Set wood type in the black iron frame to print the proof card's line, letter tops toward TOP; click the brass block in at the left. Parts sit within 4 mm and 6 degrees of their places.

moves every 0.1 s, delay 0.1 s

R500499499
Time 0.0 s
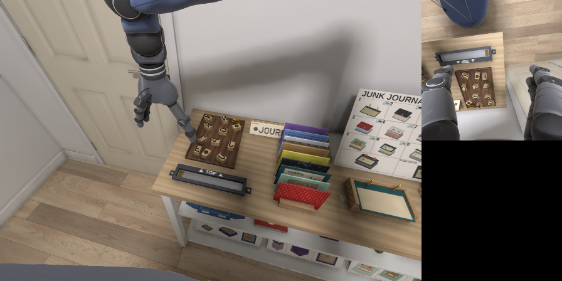C546 R466604361500600500408500540152t500408677i515590678m485590678e569490337

B498505503
B493516509
B487530516
B482540521
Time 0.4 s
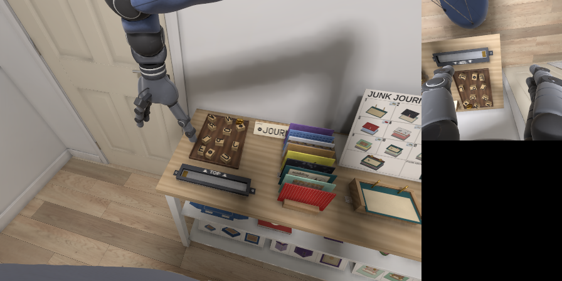C546 R465604361499600500408499540152t500408677i515590678m485590678e569490337

B480545524
R498499499 B481543524
B484535519
B490521511
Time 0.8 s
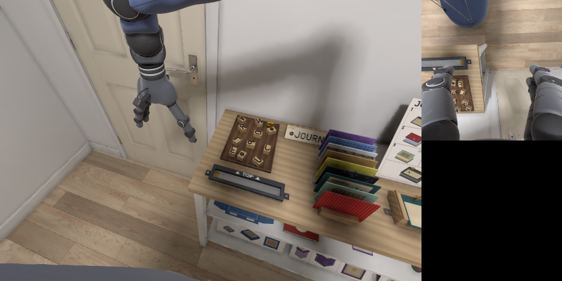C547 R467605361501600500408501540152t500408677i515590678m485590678e573490337

hold
hold
hold
hold
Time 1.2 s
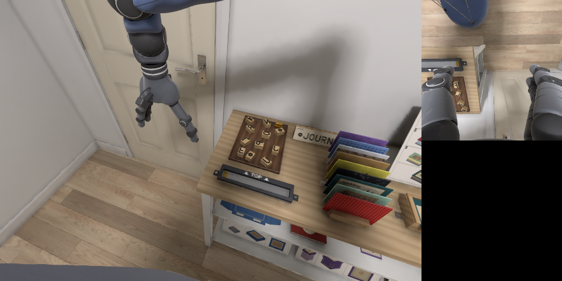C546 R467604361500600500408500540152t500408677i515590678m485590678e570490337

hold
hold
hold
hold
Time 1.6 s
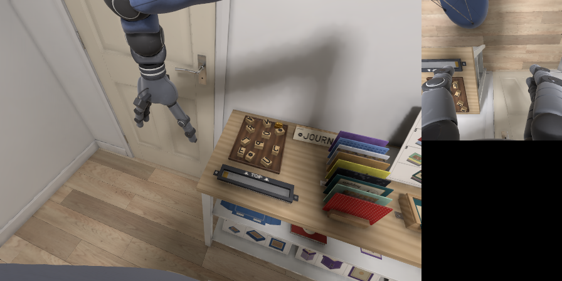C546 R466604361500600500408500540152t500408677i515590678m485590678e569490337

hold
hold
R501499499500497500500t500507500i500493500m500493500e501495497
R504499500500492500500t500512500i500488500m500488500e502489494
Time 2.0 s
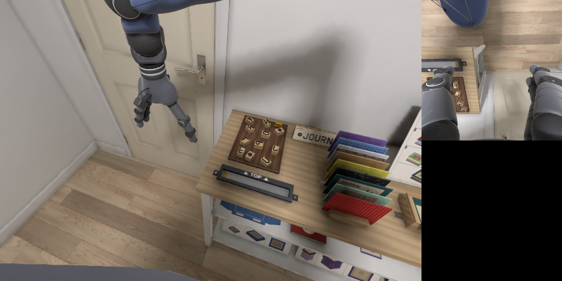C546 R466604361500600500408500539152t500408677i515590678m485590678e569490337

R510499501500484500500t500511500i500489500m500489500e507488493
R516498502500477500500t500509499i500490499m500490499
R520499503500471500500t500507500i500489500m500489500
R523499504500467500500t500506500i500489500m500489500
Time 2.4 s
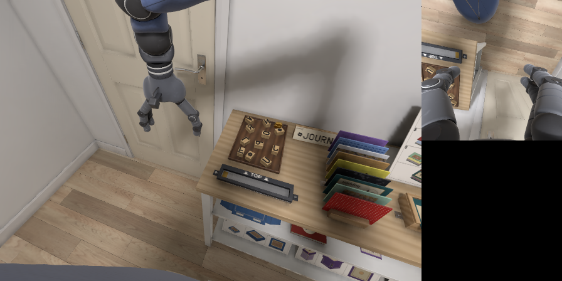C546 R472604362500600500401500513131t500422677i515575678m485575678e571485335

R523499505500465500500t500506500i500488500m500488500e517486490
R523499504500465500500t500507500i500489500m500489500e515486490
R523498504501465500500t500507500i500489500m500489500e515486489
R523499504501465500500t500508500i500488500m500488500e515488489
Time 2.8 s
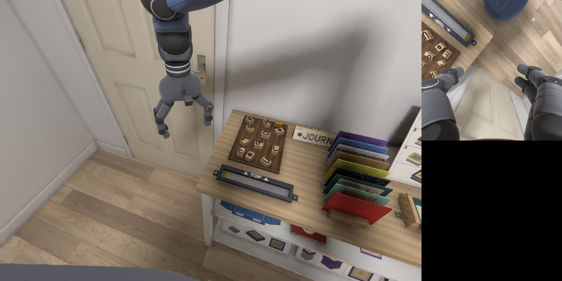C546 R482605365500600500408500460109t500430677i515561678m485561678e578480331

R523499504500465500500t500508500i500488500m500488500e514489490
R523499504500465500500t500509500i500488500m500488500e513488489
R523499505500465500500t500509500i500488500m500488500e511488489
R523499505500465500500t500510500i500488500m500488500e511488489
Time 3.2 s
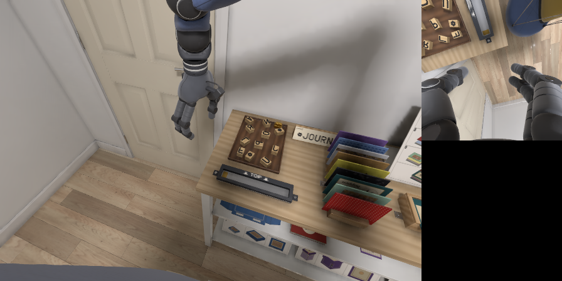C546 R492605367500600500441500419085t500440677i515548678m485548678e584473326

R523498504500464500500t500509500i500488500m500488500
R523499504500464500500t500509500i500489500m500489500
R523499504501465500500t500511500i500495500m500495500
R523499504501465500500t500512500i500496500m500496500e506488488
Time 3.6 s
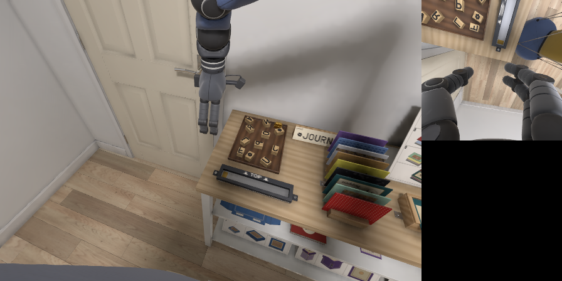C546 R502605370499600500491500400061t500451677i515534678m485534678e588468321

R523499505500465499500t500512500i500498500m500498500
R522498505500465499500t500501500
R522499505500464500500t500507498i500492498m500492498
R523499504500465500500t500504500i500499500m500499500e504489489
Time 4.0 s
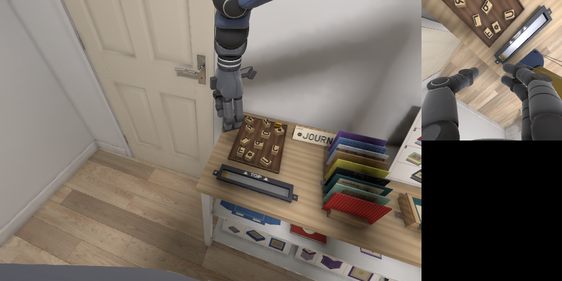C546 R513604373500600500543500410048t500461677i515532678m485532678e591463316

R523500504500465500500t500509498i500495499m500495499e502489489
R522501504501465500500t500515497i500492498m500492498e502491491
R523506505501465500500t500501500i500503500m500503500e502495495
R523514505500465500500i500505501m500505501e500499500
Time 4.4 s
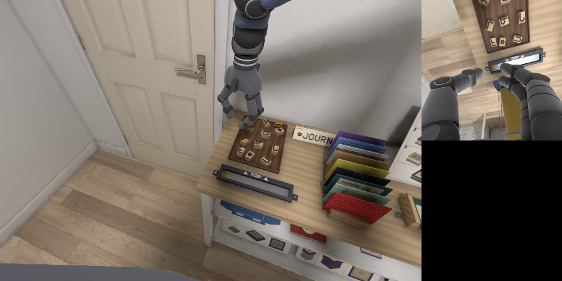C546 R523605375500600500583500445029t500473675i515525677m485525677e592458311

R522525505500464500500
R521533504501465500500e508517513
R521539504501465500500e521532519
R520542503500465500500e527540522
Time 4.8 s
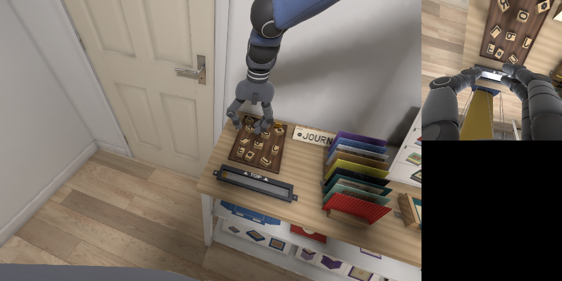C546 R533617378499600499600500495041t500467676i515531678m485531678e593460313

R516543503500465499500e529547524
R512540502501467499500e525544522
R508537501501471500500e521542519
R504532500501477500500e513534515
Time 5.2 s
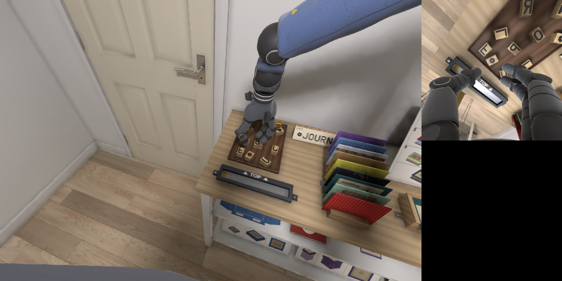C546 R540636379500600499590501544041t500467676i515531678m485531678e604478322

R501522500501485499500e504521510
R500512500501492499500e499511506
R499504499e500505503
Re501503502
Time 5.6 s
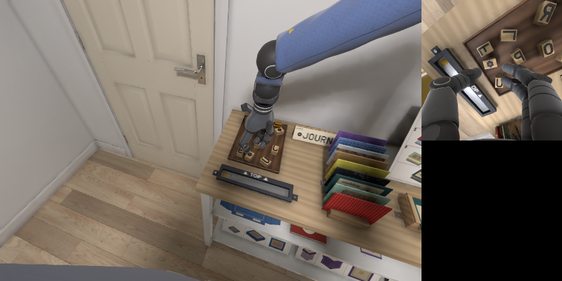C546 R541644379500600500580500561041t500467676i515531678m485531678e607487326

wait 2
R499499500
hold
R498498500
hold
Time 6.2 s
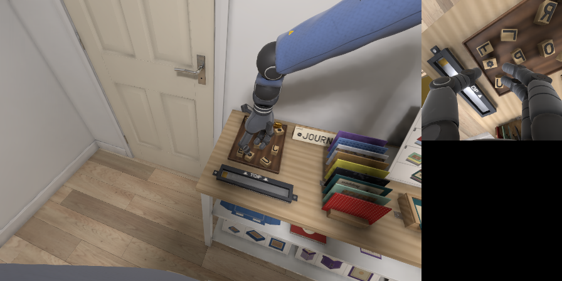C546 R541645379500600500580500561041t500467676i515531678m485531678e607487326

R498498499
hold
hold
hold
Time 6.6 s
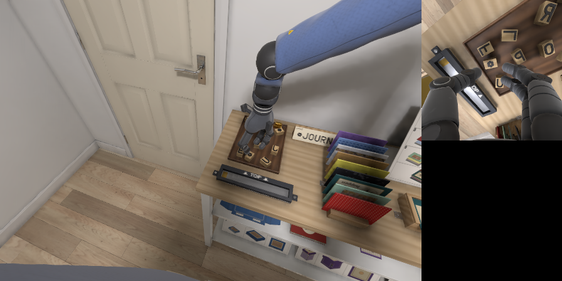C546 R541644379500600500580500561041t500467676i515531678m485531678e607487326

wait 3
R499507498
R499515496
R499516497
R499514498
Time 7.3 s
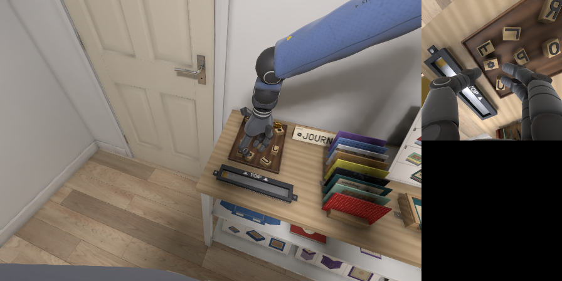C546 R541649378500600500580500561041t500467676i515531678m485531678e607489328

R498513499
R498512499
R500507501
R502501504
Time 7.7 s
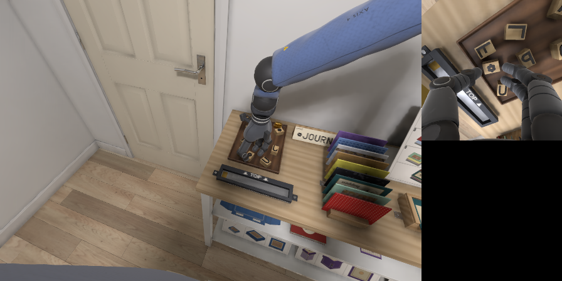C546 R541655378500600500580500561041t500467676i515531678m485531678e607494330

R503499505
R503499505
R502502503
R500504501
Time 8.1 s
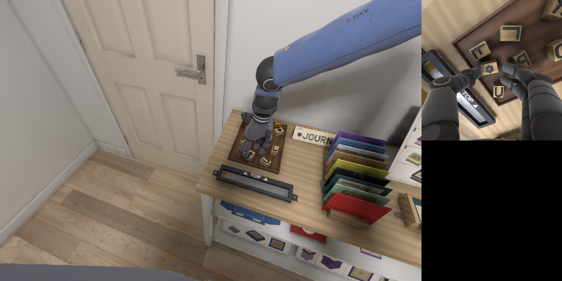C546 R543655381500600500580500561041t500467676i515531678m485531678e607495330

R499503500
R499501500
hold
R499499499
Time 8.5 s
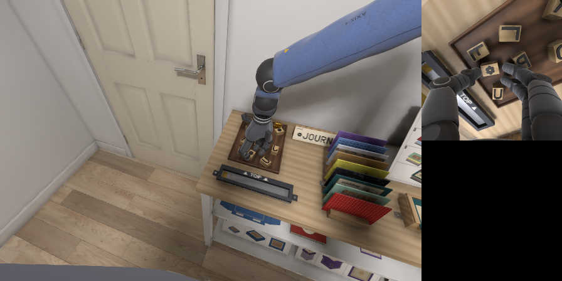C546 R543656381500600500580500561041t500467676i515531678m485531678e607496331

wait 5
Rt500508500i500495500m500495500
R499500499t500510500e507510501
Rt500504500i500495500m500495500e511514501
Rt500501500i500499500m500495500e510513501
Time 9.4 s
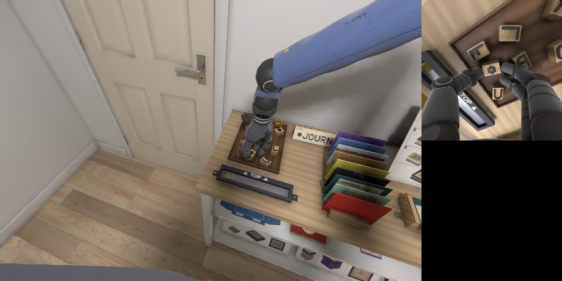C546 R543656381500600500580500561033t500473676i515528678m485528678e609497331

R499498501t500498500m500495500
R499497500t500503499i500498499m500499499
R498493500t500506499i500496499m500499499
R499488499500501500500t500507498m500499499
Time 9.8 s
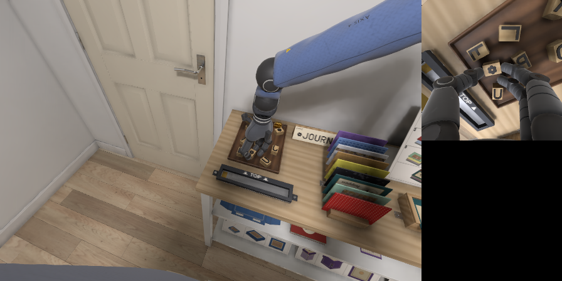C546 R543656381500600500579500561030t500473676i515528678m485523678e611499331

R500481498500503500500i500496499
R500477497500505500500i500494499
R502480493500512500500t500504499m500499500
R504486489500520500500
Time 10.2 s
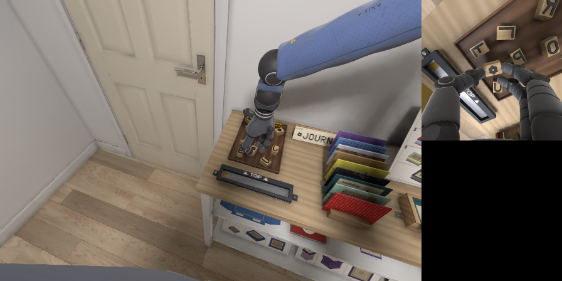C546 R543650380500600500581500558027t500476676i515528678m485523677e613495328

R507492486500527500500i500493498
R508497483499532500500
R508499482499535500500e520510493
R508500481500535500500e518509493
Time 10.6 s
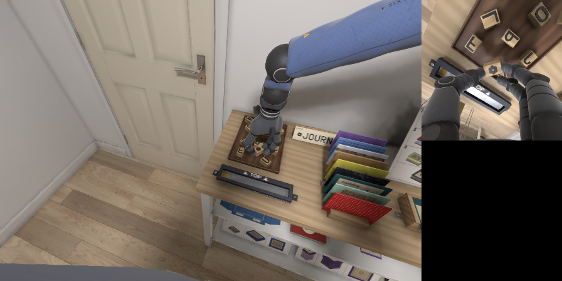C546 R547645375500600500598500522027t500476676i515528678m485522677e621496324

R508500480500536499500
R508499481499536500500
R508499481499536500500
R509499481500536500500
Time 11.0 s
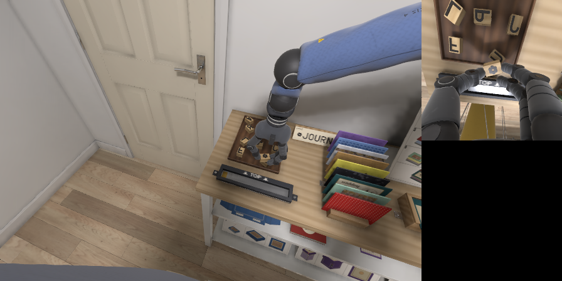C546 R551646367500600500595500469027t500475676i515528678m485522677e630499321

R508499481500535499500e517508491
R509499481499536499500e516507491
R508499481499537500500e518508489
R508499481500536500500e520509488
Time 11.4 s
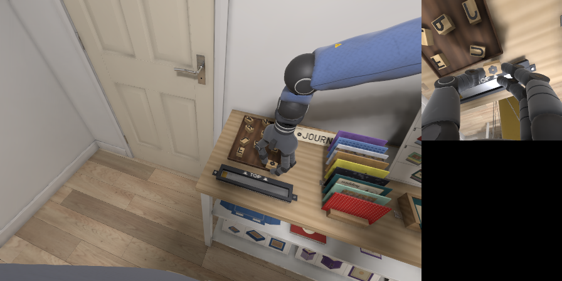C546 R555646359500600500566500424027t500475676i515528678m485522677e638503317

R509499481500536500500e517510489
R509499481499536500500e516508489
R508499481499536500500
R507499481500535499500
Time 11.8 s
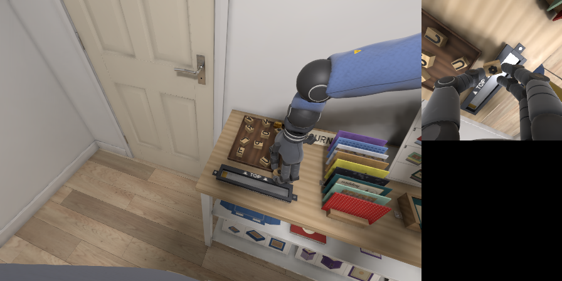C546 R560646351499600500516500401027t500475676i515528678m485522677e646506312

R507500482500535499500
R507500485500534500500e512507490
R505502488499529500500
R503503492499524500500
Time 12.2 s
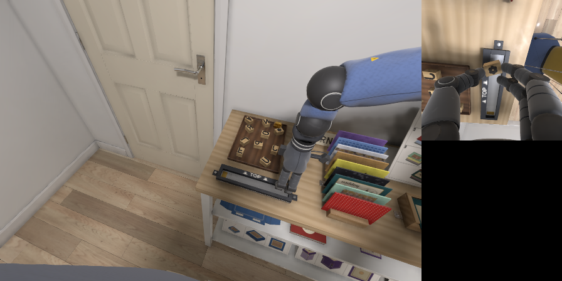C546 R563646344500600501465501406027t500475676i515528678m485522677e652509307

R500504495499515500500
R500503497500507500500
R499501499500502499500
hold
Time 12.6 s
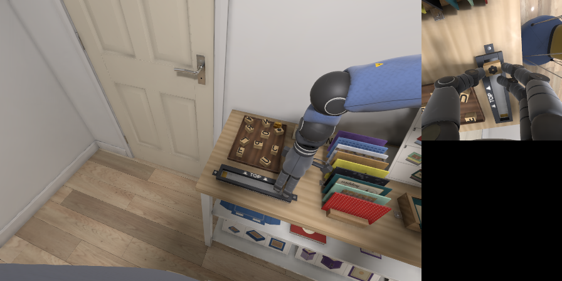C546 R564648341499600500443500418027t500475676i515528678m485522677e654512306

R499498500500500500500
hold
hold
hold
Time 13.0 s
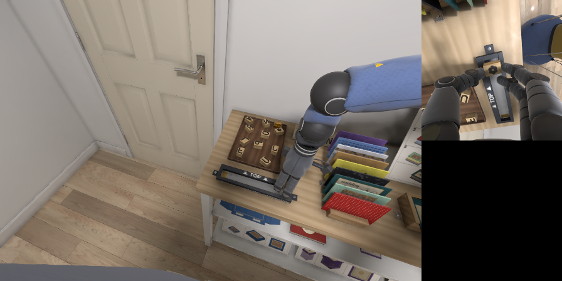C546 R565648341500600500442500418027t500475676i515528678m485522677e654512306

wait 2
R498502500500502500500
R497506500500504500500
R497508500
R498507500
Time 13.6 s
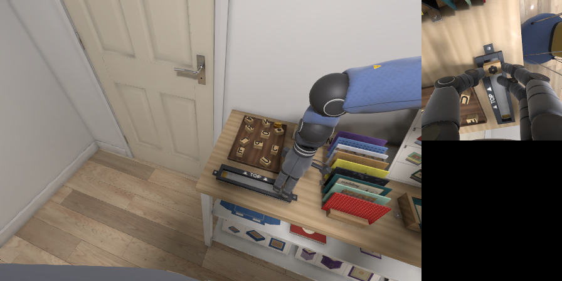C546 R564649341500600500440500420027t500475676i515528678m485522677e654513307

hold
hold
hold
R499500500
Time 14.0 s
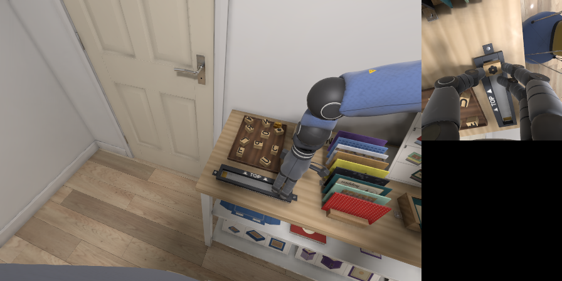C546 R564651341500600500440500420027t500475676i515528678m485522677e653515308

R499503500
R499505500
R499504500501500499500e499502502
R498503500e499501502
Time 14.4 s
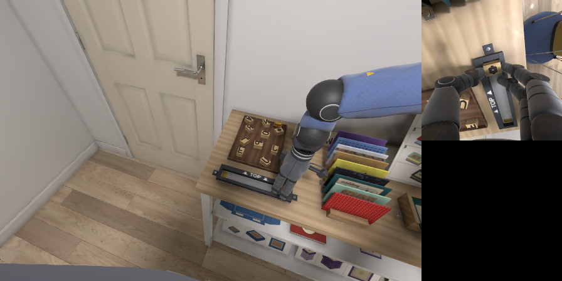C546 R564653342500600500440500420027t500475676i515528678m485522677e653516308

R498503500e500503501
R499504499
R499498500
R499498500
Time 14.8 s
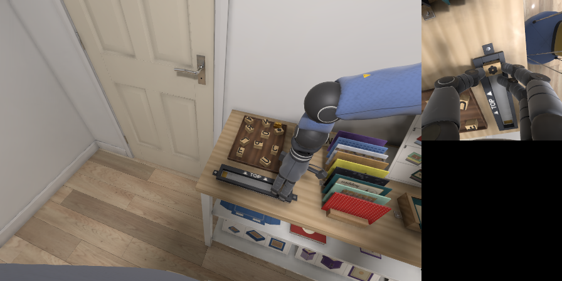C546 R564654342500600500440500420027t500475676i515528678m485522677e653516310

hold
hold
hold
hold
R500498499
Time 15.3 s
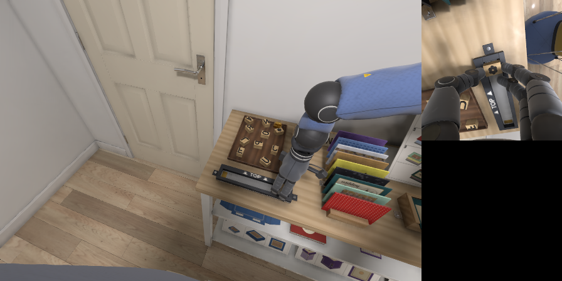C546 R564654342500600500440501420027t500475676i515528678m485522677e652516309

hold
R501498499
R501498499
hold
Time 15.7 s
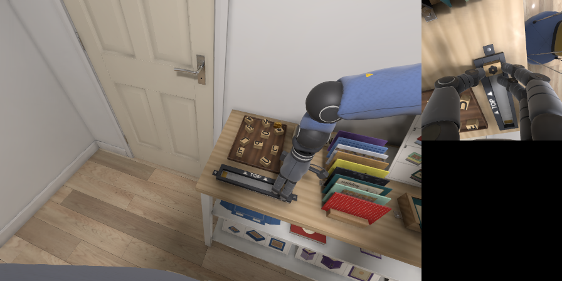C546 R565654342500600501440501420027t500476676i515528678m485522677e653515309

R499499499
hold
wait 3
R499499499
hold
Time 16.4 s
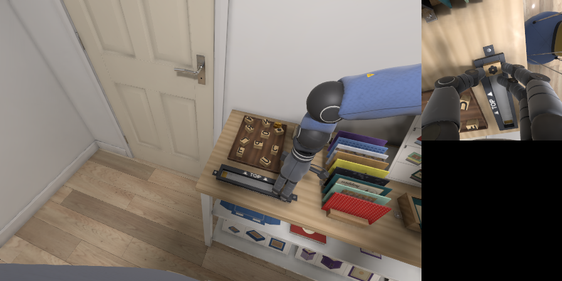C546 R565653341500600501440501420027t500476676i515528678m485522677e653515308

hold
R499500499t500502500i500496499
Rt500499500i500499500
Rt500498500i500502500m500502500
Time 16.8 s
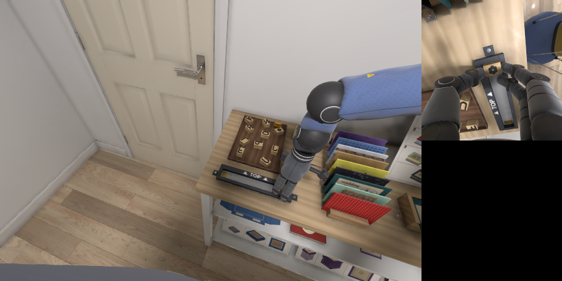C546 R565654341500600501440501420027t500475676i515528678m485522677e653516308

R499498500t500497500i500503500m500503500
R499497500t500497500i500505500m500505500
R499496499t500496500i500504500m500505500
R499493499t500496500i500501500m500505501
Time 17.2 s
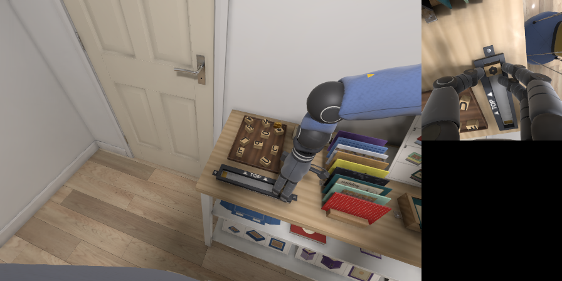C546 R565653341500600501440501420033t500472676i515531678m485525677e653515308

R499490502t500497500i500499500m500504501
R499486511t500498500m500503501
R499484522m500502500
R500488537499500500500t500499500
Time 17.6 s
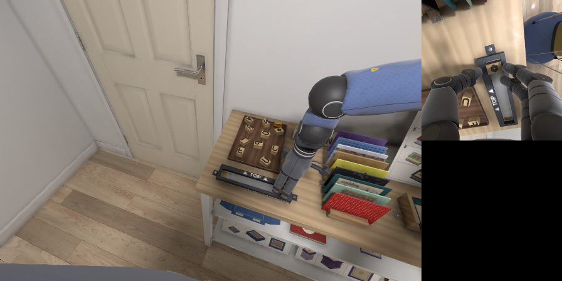C546 R565651342500600501440501420039t500469676i515532678m485529678e653513307

R500493551m500501500e486498514
R500498560500501500500e481501519
R501499564e479504521
R501500558e481506519
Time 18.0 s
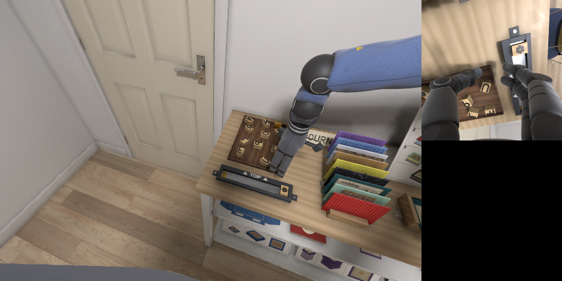C546 R565647364500600499439499420041t500468677i515531678m485531678e647512313

R501500549501501500500e481507518
R500502537
R500504526
R500504514
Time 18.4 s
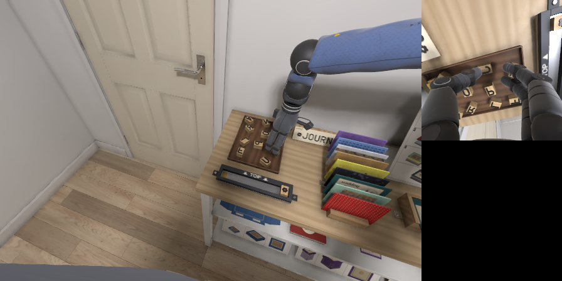C546 R565647386500600499439499421041t500467677i515531678m485531678e638514320

R499502506
hold
hold
R499499499
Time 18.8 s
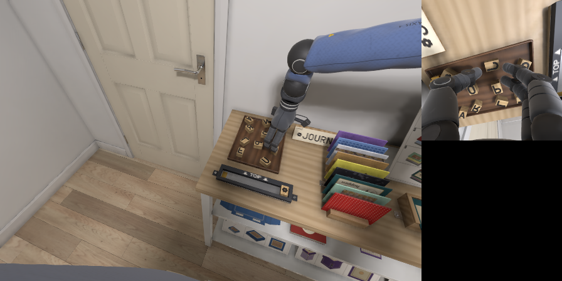C546 R565649390500600499439499421041t500467677i515531678m485531678e636515322

hold
hold
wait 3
R498505500
R497510500
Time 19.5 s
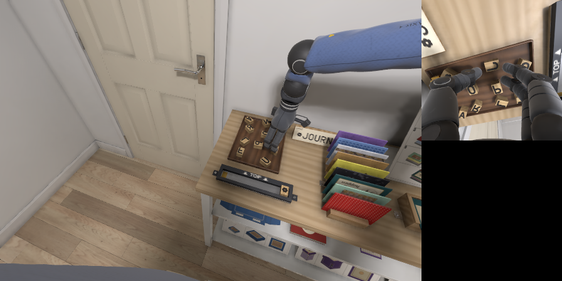C546 R565649390500600500439500421041t500467677i515531678m485531678e637515322

R498513499
R499513499
R499510499
R498505500
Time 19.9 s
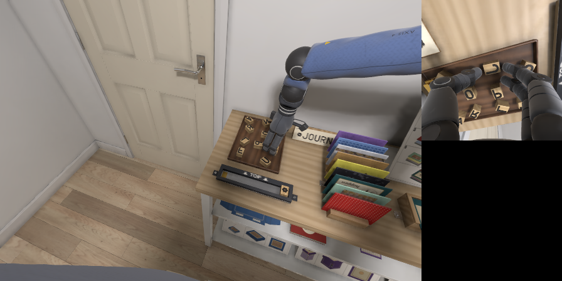C546 R565655390500600500439500421041t500467677i515531678m485531678e636519323

hold
hold
R499499499
hold
Rt500504500i500496500m500496500
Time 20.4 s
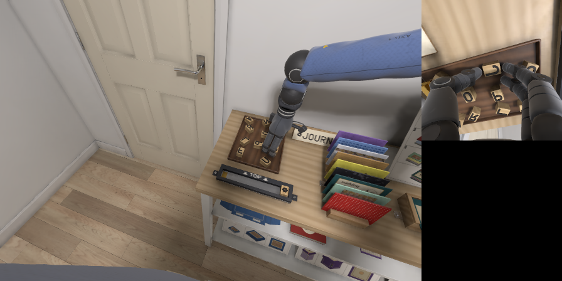C546 R565656390500600500439500421041t500467677i515531678m485531678e636520324

Rt500505500i500495500m500495500
R499500500i500495500
Rt500505500i500495500m500495500
Rt500505500i500495500m500495500
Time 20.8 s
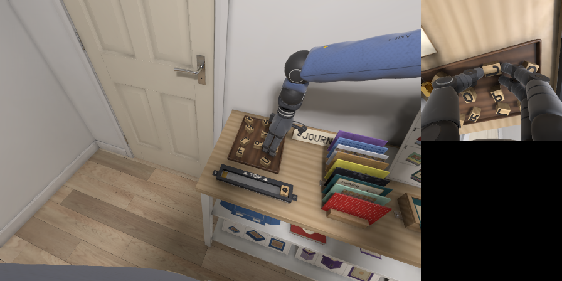C546 R565657390500600500439500421032t500472676i515527678m485526678e636521324

R499498499t500501500i500499500m500499500
R499497499t500503499i500497499m500499500
R499494499t500504498i500495498m500499499
R498489499
